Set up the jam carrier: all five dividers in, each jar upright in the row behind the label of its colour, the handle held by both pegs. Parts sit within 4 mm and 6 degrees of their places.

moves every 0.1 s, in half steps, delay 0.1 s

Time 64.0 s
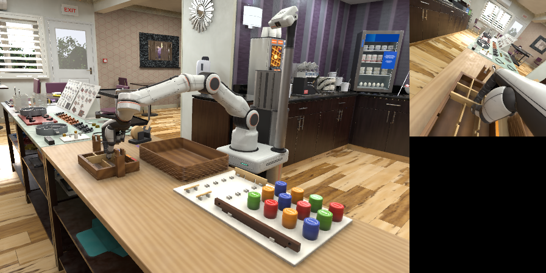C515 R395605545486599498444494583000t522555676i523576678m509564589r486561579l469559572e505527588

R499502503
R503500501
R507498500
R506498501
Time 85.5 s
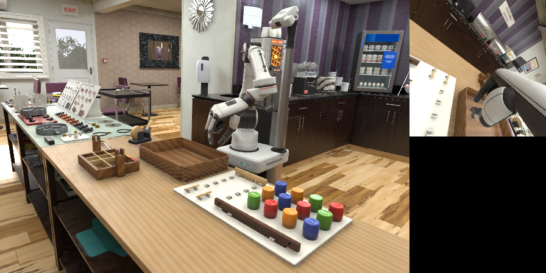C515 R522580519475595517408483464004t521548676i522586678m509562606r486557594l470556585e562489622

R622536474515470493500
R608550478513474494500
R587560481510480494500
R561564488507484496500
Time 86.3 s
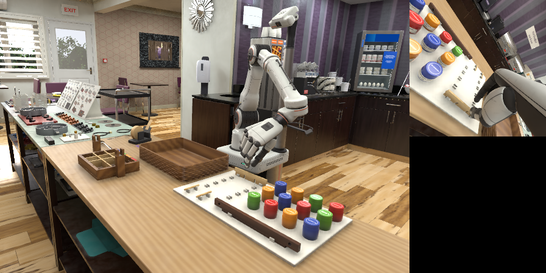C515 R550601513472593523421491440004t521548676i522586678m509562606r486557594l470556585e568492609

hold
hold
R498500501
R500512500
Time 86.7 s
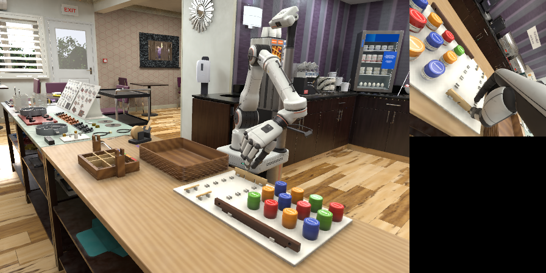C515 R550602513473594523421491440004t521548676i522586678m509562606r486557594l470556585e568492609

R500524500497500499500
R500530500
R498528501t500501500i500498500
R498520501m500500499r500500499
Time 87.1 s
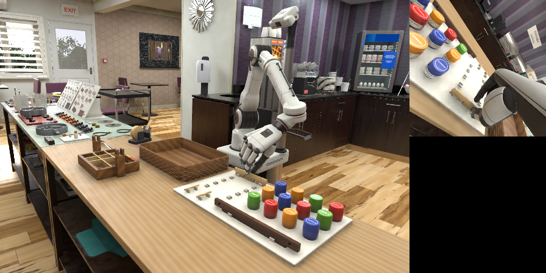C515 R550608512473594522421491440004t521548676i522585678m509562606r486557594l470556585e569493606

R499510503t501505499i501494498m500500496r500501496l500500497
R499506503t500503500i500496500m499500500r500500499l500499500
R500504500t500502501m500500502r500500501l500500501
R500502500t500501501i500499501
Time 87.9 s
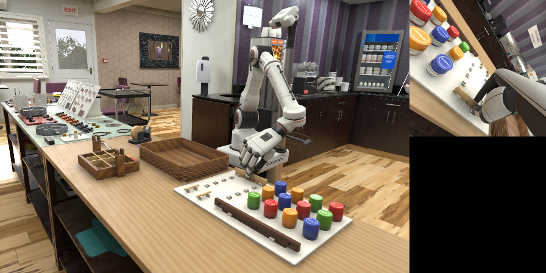C515 R550610512473594522421491440000t522554677i523578679m509562606r486557594l470556585e569493605

Rt500506497i501492497m500500497r500500498l501500498
R497500502t501512495i502488495m500499495r500500496l501500496
Rt501514495i502487495r500500496
Rt501513496m500500495r500500496l501501496
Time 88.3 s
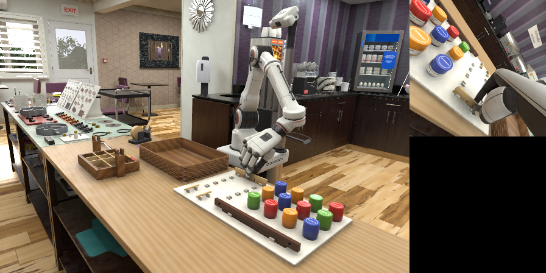C515 R550611512473594522421491440000t522555676i523576677m509561601r486557590l470556581e569493605

Rm500500495r500500496l501501496
Rr500500496
Rm500500496r500501496l500501497
R499496503m500500496r500501496l500501497
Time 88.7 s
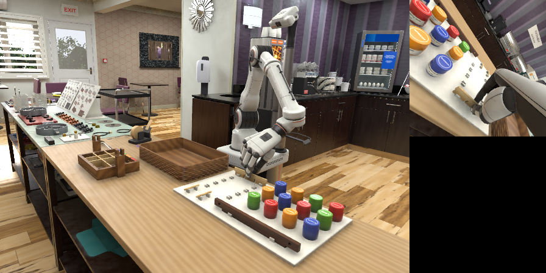C515 R550610512473594522421491440000t521555676i523576677m509561596r486557585l470557577e569493605

R499492503498498501500
R501484502m500500496r499501497l500501497
R501474502
R498464501m500501497r499502498l500501498
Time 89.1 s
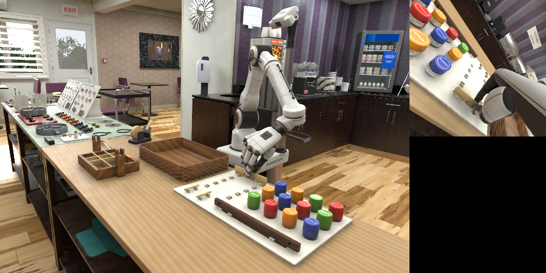C515 R550607513472594521421490439000t521555676i523576677m509562591r486558581l469559573e569492607

R498458501
R499460503m500502498r500502499
R499468503
R498480501
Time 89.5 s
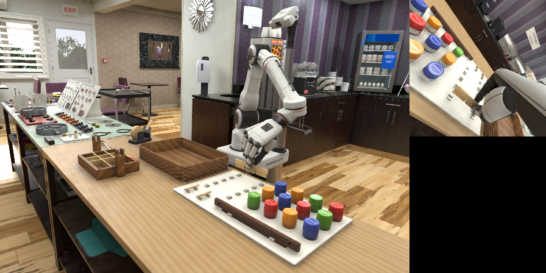C515 R550599513472594520421490439000t521555676i523576677m509564589r486560580l469559573e568491611

R500492500
hold
hold
hold
R498478501
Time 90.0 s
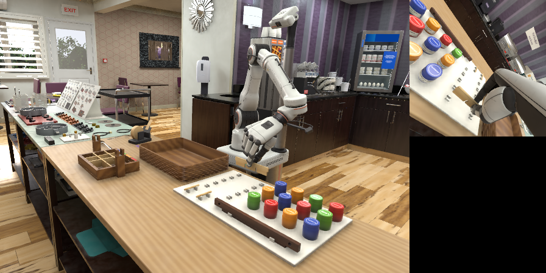C515 R550598512472594521421490439000t521555676i523576677m509564589r486560580l469559573e568491611

R497452502
R486420504500496500500
R468406508502490499500
R428418514502482499500
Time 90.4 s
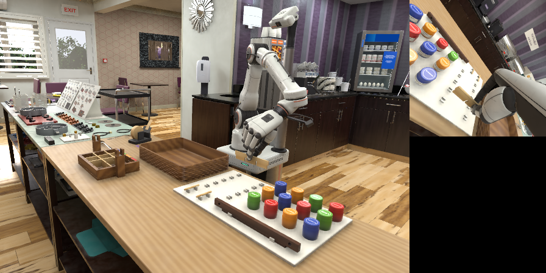C515 R548586513472594520423490437000t521555676i523576677m509564589r486560580l469559573e565489620

R394450518503476498500
R374474521504472495500
R369486524506470494500
R369496524509468495500
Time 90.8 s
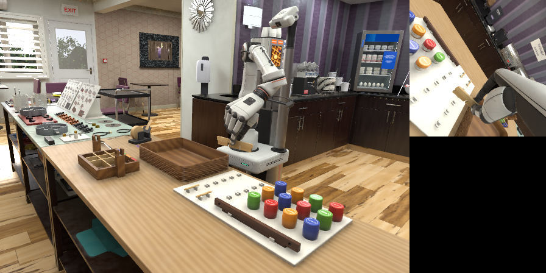C515 R525576516471594518436495424000t521555676i523576677m509564589r486560580l469559573e562488634

R370498521509466495500
R379498521507466496500
R389498519506468499500
R398500518506470499500
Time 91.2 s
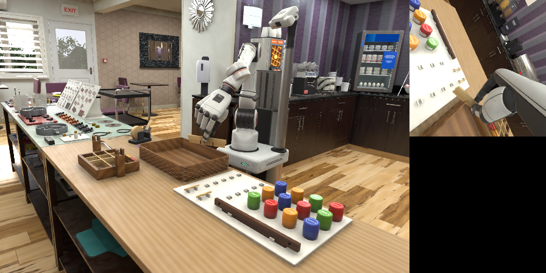C515 R499576520471594519457505410000t521555676i523576677m509564589r486560580l469559573e561488634

R407500517504470500500
R408498519503470501500
R414498517500472500500
R416500516498472501500
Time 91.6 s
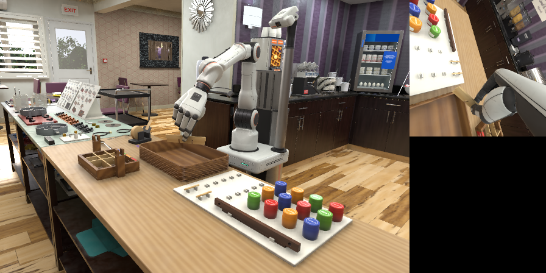C515 R478576524468594516479509403000t521555676i523576677m509564589r486560580l469559573e557488629

R416500516497470502500
R417500518494470501500
R417500518493470500500
R415500519493470500500
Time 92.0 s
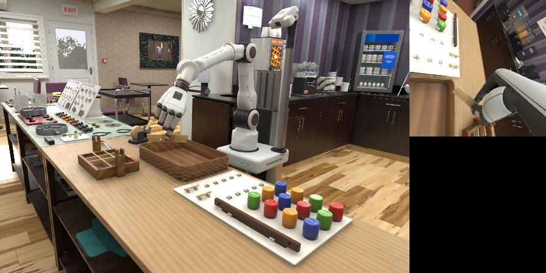C515 R460576526466594506501507400000t521555676i523576677m509564589r486560580l469559573e549489623

R407500520491466501500
R396500522490462499500
R393500524491464496500
R392504522492466498500
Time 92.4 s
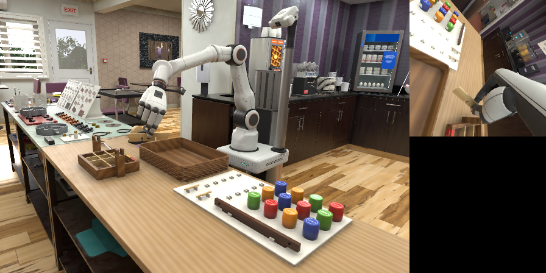C515 R439576529467594491528500404000t521555676i523576677m509564589r486560580l469559573e530495617

R396508522493468497500
R406516518496474498500
R413520516497478499500
R422530515498480501500
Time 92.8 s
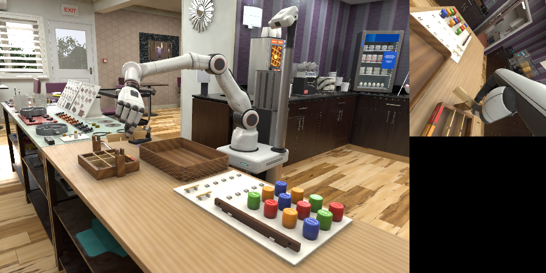C515 R417578533473594479549495413000t521555676i523576677m509564589r486560580l469559573e506511612

R428556514500482500500
R449576508500486500500
R473580505
R494564501501498502500
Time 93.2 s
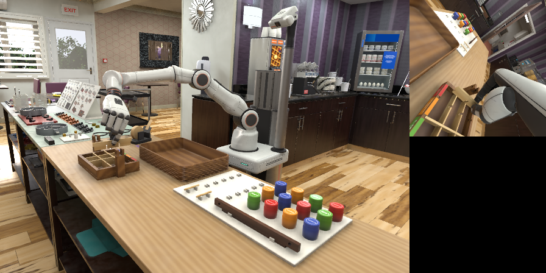C515 R404591535476594475559494420000t521555676i523576677m509564589r486560580l469559573e492528610

R504546500
R504528500
R503512501
hold
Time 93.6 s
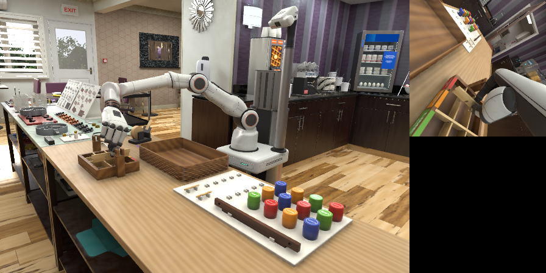C515 R403600535476594476560494420000t521555676i523576677m509564589r486560580l469559573e491528610

hold
hold
R503498501
R503500501499500498500
R504502502496500498500
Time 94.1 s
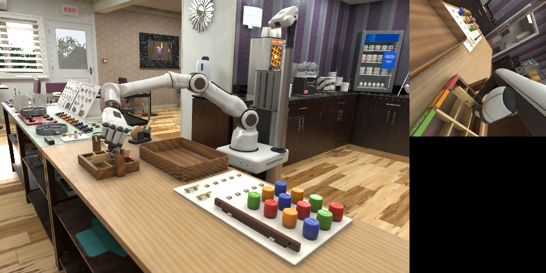C515 R404600535476594475560494420000t521555676i523576677m509564589r486560580l469559573e491528610

R504506502495500496500
R502508503
R501508502499500498500
R503508501
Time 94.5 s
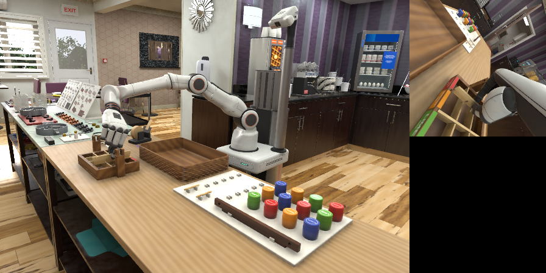C515 R404602535478594473559491420000t521555676i523576677m509564589r486560580l469559573e490530610

R503506501
R501506502
R501506502
R501508502
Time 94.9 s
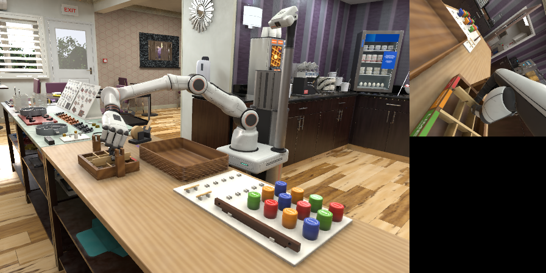C515 R404604535479594473559491420000t521555676i523576677m509564589r486560580l469559573e490530610

R503504501
hold
R503498501
hold
hold
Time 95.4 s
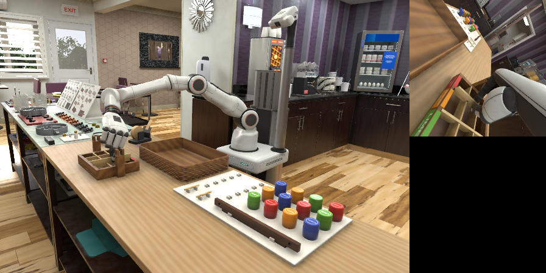C515 R404605535478594473559491420000t521555676i523576677m509564589r486560580l469559573e490530610

hold
hold
R503498501
R504496500
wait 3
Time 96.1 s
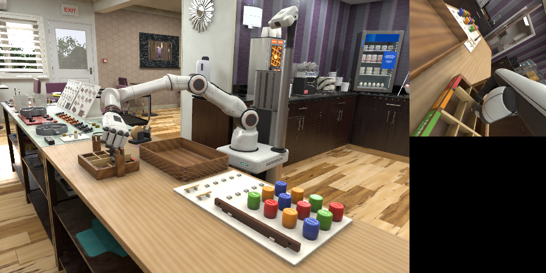C515 R404605535478594473559491420000t521555676i523576677m509564589r486560580l469559573e490530610

R501500502
R501502502
R499502503
R501504502
R501504502
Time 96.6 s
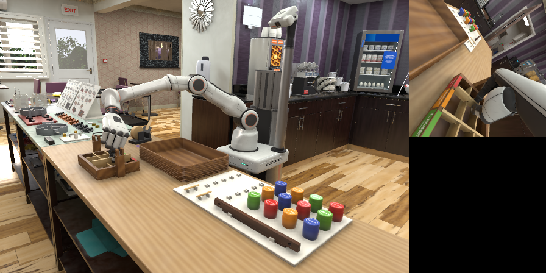C515 R404606535478594473559491420000t521555676i523576677m509564589r486560580l469559573e490530610

R502502499
hold
R502500503
hold
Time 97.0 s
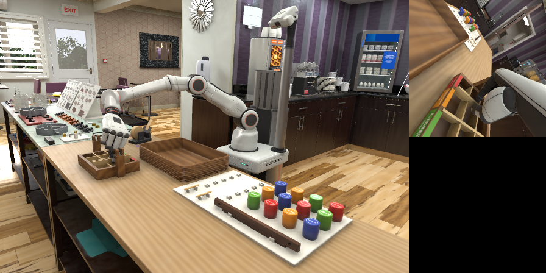C515 R404606535479594473559491420000t521555676i523576677m509564589r486560580l469559573e490530610

R502500503
R502500499t502513496r499501499
hold
hold
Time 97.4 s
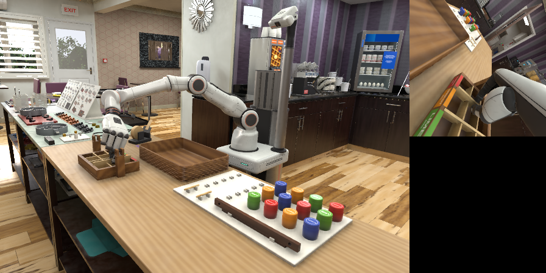C515 R404607535478594473559491420000t522555676i523576677m509564589r485561580l469559572e490530610

hold
R503500501
R501504502
R501506502
R501508502
R503508501
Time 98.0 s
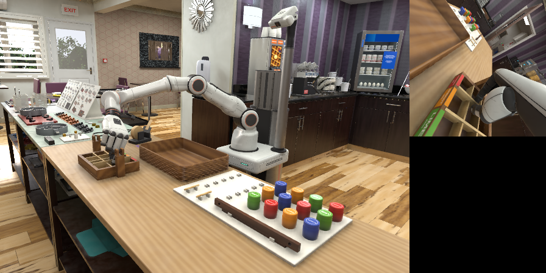C515 R404608535478594473559491420000t522555676i523576677m509564589r485561580l469559572e490531610

R503508501
R502506499
hold
hold
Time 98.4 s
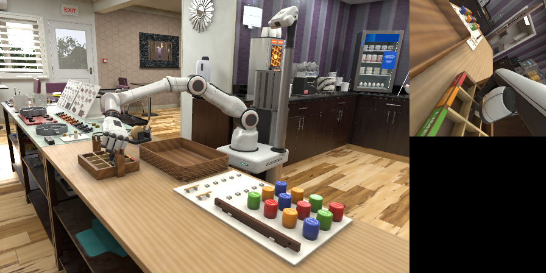C515 R404610535478594473559491420000t522555676i523576677m509564589r485561580l469559572e489531610

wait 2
Rt501508498i501493498
R501498502t500501500i500499500
Rt500499500i500501500
Rt500498500i500501500
Ri500502499
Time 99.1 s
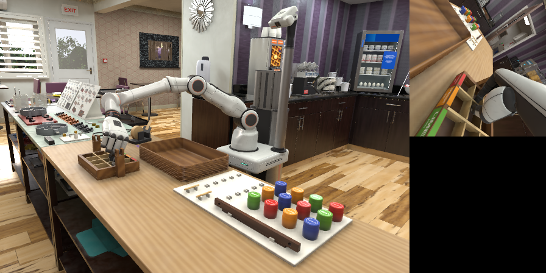C515 R404610535478594473559491420000t521554676i523578678m509564589r485561580l469559572e489531610

Rt500498500i499502500
Rt500496500i499504500
Rt500497500i499504500m500499502r500499501l500499501
Rt500497500i499504500m500498507r500499502l501498505
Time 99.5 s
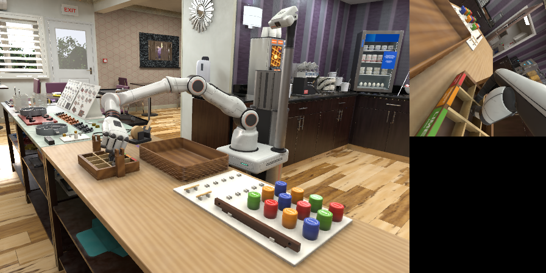C515 R404610535478594473559491420000t521550676i523580678m509564589r485561580l469559572e489531610

R503494501m500499505r501497509l500498504
R503476501i500502500m499499510r501498506l500498508
R503452501i500501500r500499504l501499506
R503416501m500501506r500500503l501500504
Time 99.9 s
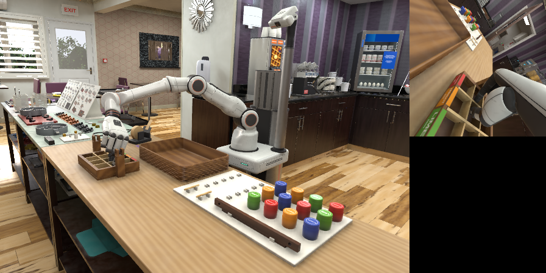C515 R404607535479594473559491420003t521549676i522584678m509562599r486558587l469556580e490530610

R508390498t500496500i499504500m500500503l501500502
R537392484500506500500t500490500i499510500m500500503r500500503l501500502
R572412465503510501500t500485500i499514500r500500503
R599438451503512501500t500485501i499515501m500500502r500500503l500500502
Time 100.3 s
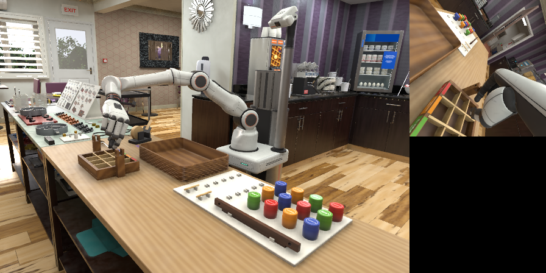C515 R409586533477594474557491418013t521542676i522591678m509562604r486558591l470556583e499518611

R610464449503514501500r500500503
R616482448500516500500i500504500
R619490445500516500500
R622494443501518502500
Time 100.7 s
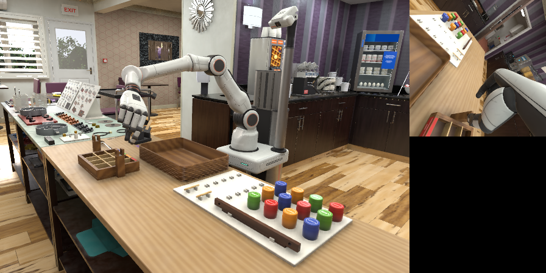C515 R433579521474594478547492412031t521530677i522603678m509562606r486558594l469556585e521501612

R622496443501520502500
R621496444500520500500
R621498444502520499500
R622498443501522502500
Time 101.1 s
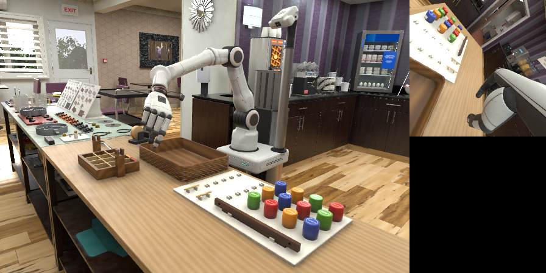C515 R459579509470594484533494406032t521529677i522603678m509562606r486558594l469556585e540493615

R620496443501522502500
R611496448500520500500
R597496455500516500500
R591496458500516500500
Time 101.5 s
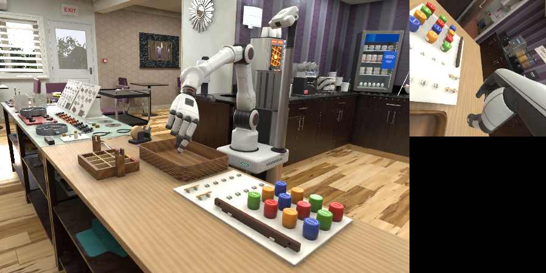C515 R484579497467594491516496401032t521529677i522603678m509562606r486558594l469556585e550490618

R589496457501516502500
R586498461500516500500
R586498461500516500500
R588498460500516500500
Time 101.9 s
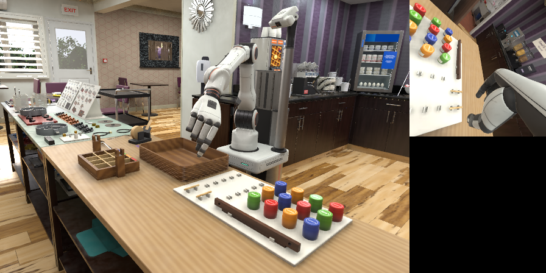C515 R503579488466594496504497400032t521529677i522603678m509562606r486558594l469556585e555490616

R589498457500516500500
R598498454501518502500
R610498449501520502500
R620500443501520502500
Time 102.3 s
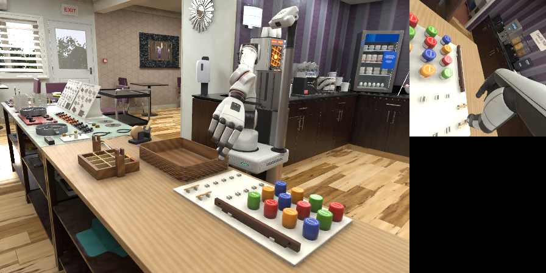C515 R523579479465594502491498400032t521529677i522603678m509562606r486558594l469556585e559492609

R620504443501520502500
R618512444500518500500
R615518446500516500500
R608532450501514502500
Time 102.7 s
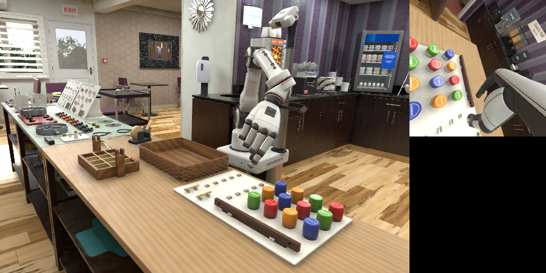C515 R549581466465594508476499403032t521529677i522603678m509562606r486558594l469556585e566498593

R595544456501512502500
R572554468500508500500
R544556480499506498500
R521548492499504498500
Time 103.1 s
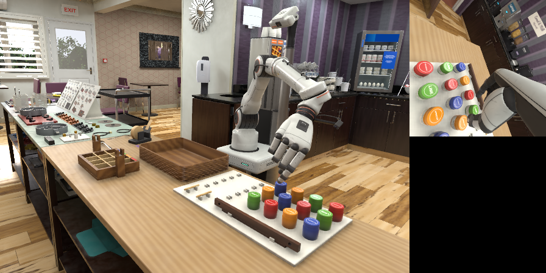C515 R568591458465593512467500406032t521529677i522603678m509562606r486558594l469556585e574507580

R508536498
R501520502
hold
hold
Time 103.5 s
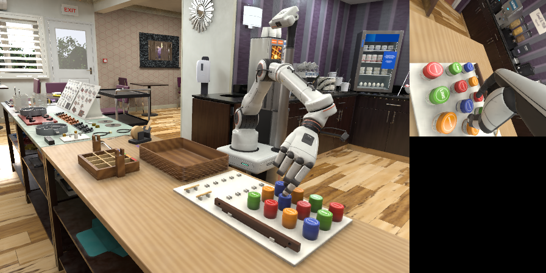C515 R570598457466593512466500406032t521529677i522603678m509562606r486558594l469556585e575509579

hold
R499498503
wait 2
R498498504
hold
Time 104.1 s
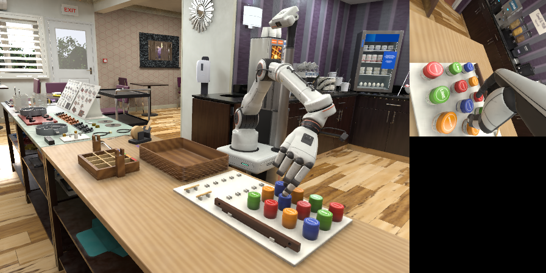C515 R570598457466593512466500406032t521529677i522603678m509562606r486558594l469556585e575509579

hold
R499508503501502502500
R499520503
R501526502
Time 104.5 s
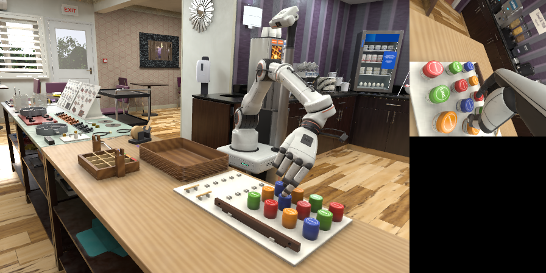C515 R570600457466593513465500406032t521529677i522603678m509562606r486558594l469556585e575510578

R501524502t501502499i500499500
R501520502
R499514503
hold
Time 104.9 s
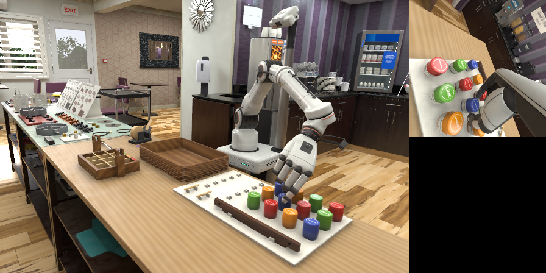C515 R570605457465593513465500406029t522531676i522602678m509562606r486558594l469556585e576511577

hold
hold
Rt500501500i500498500
Rt500503500i500496500
hold
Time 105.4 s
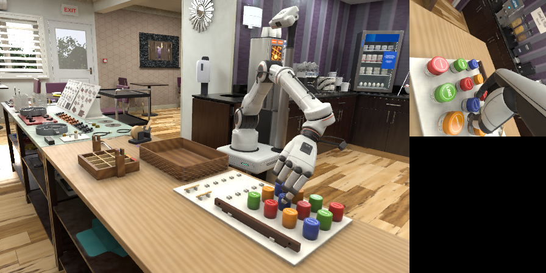C515 R570605457465593513465500406028t522532676i522600678m509562606r486558594l469556585e575511577

Rt500503500i500496500
Rt499503500i499496500
Ri499496500
Rt500503500i499500500
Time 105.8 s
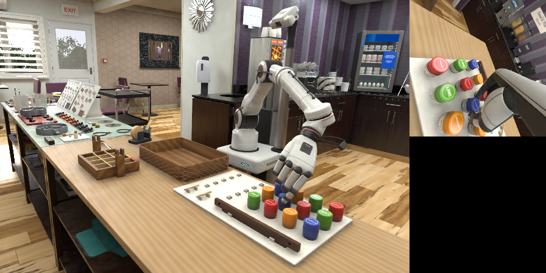C515 R570605457465593513465500406022t521536676i521597678m509562605r486558594l469556585e575511577

Rt500503501i500501500
Rt501502500i501495499m500500499r500500499l501500499
Rt501507498i502489498m500500496r500500496l501500497
Rt501513496i502484496m500499495l501500496
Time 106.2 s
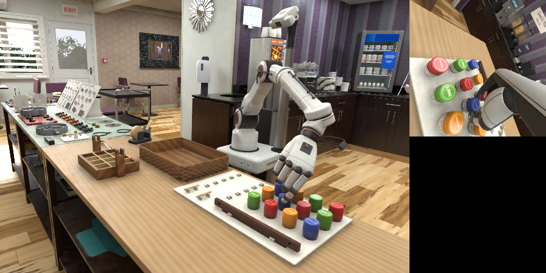C515 R570605457465593513465500406021t522537677i522596678m509562604r486558592l470556584e575511577

R501492502m500500495r499500496l501500496
R501484502t501514497i501486497m500500495r499500496l501501496
R500468500m500500496r500500496
R498458501m500500496r500501496l500501497
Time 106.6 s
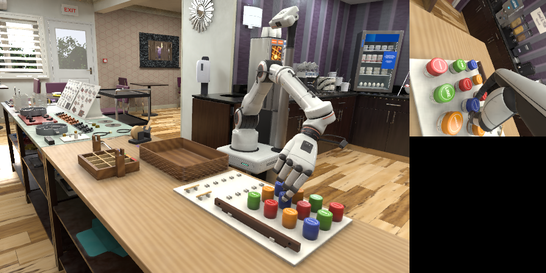C515 R570602457465593513465500406020t522537676i522594678m509562597r486557587l470557579e575510578

R499446503m500500496r500501496l500501497
R499444503t501512498i502487497m500500496r500501496l500501497
R499450503i502488497m500500496r500501496l500501497
R499466503t500511498i501489497m500501497l500501497
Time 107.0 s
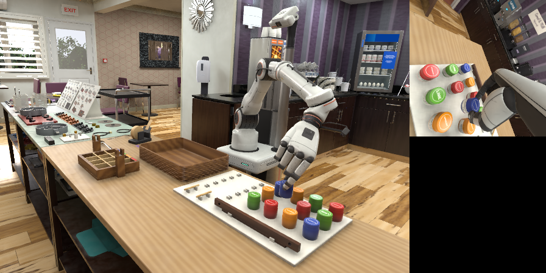C515 R570591457466593513465500406020t522537676i522594678m509562592r486558582l469558575e575508580

R499482503t500510498m500501497r499502498
Rt500509498i501491498m500502498r499502498
R499498503
Rr500502499
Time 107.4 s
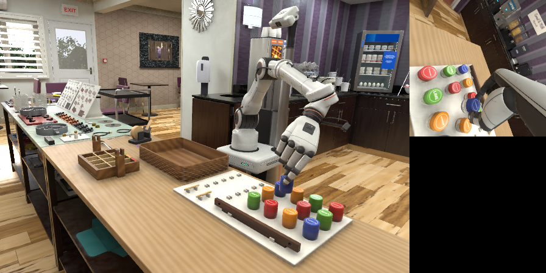C515 R570589457465593513465500406021t521537677i521595678m509564589r486560580l469559573e575508580

R498494501r500501499
R495478503500502500500
R485458509
R456440527498504501500
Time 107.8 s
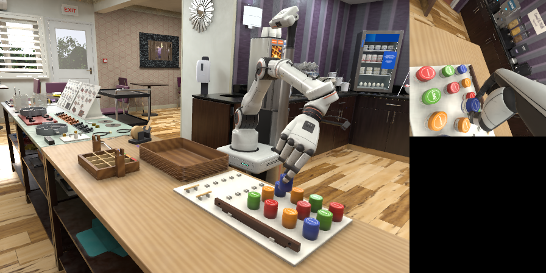C515 R568585458465593513464500407021t521537677i521595678m509564589r486561579l469559572e574507581

R426438543500508500500
R401450556500510500500
R391470563500510500500
R384484567500512500500
